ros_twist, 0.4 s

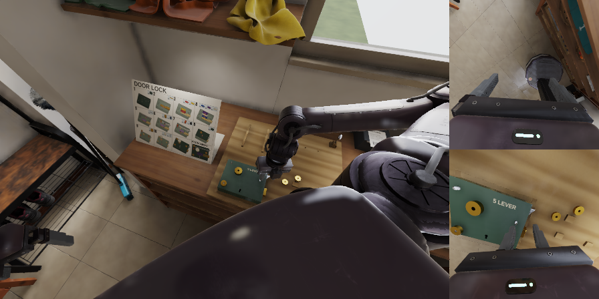R 274 -323 98, 0 0 -100, -44 -90 0, 36. L 333 311 264, 0 0 -100, 0 -100 0, 110. Base. Head -30 56. Camera 116 -36 697, 49 -28 -83, -50 -86 0

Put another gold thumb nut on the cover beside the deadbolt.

right_twist: {linear: {x: -0.051, y: -0.106, z: -0.012}, angular: {x: 0.00, y: 0.01, z: 1.41}}
right_gripper: {position: 0.036}
left_twist: {linear: {x: 0.000, y: 0.000, z: 0.000}, angular: {x: 0.00, y: 0.00, z: 0.00}}
left_gripper: {position: 0.110}
cmd_vel: {linear: {x: 0.000, y: 0.000}, angular: {z: 0.000}}
head: {pan: 0.00, tilt: 0.00}
